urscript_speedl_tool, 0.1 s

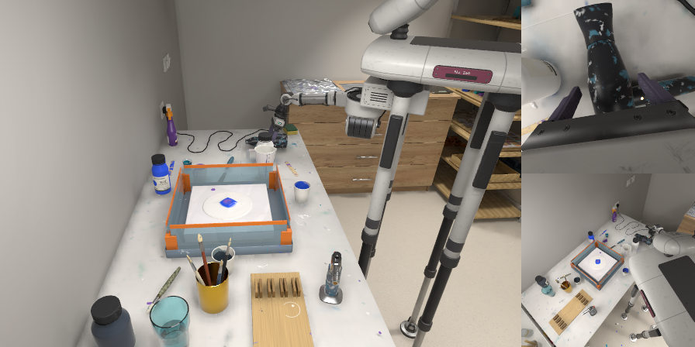R 62 734 1681, -36 93 -3, -7 1 100, 102. Base. Camera 797, 1 50 87, 100 -1 0

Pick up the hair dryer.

speedl(in_tool([-0.009, 0.000, 0.086, 0.00, 0.00, 0.00]), a=5)
rq_move(19)
set_base([0.000, 0.000, 0.00])
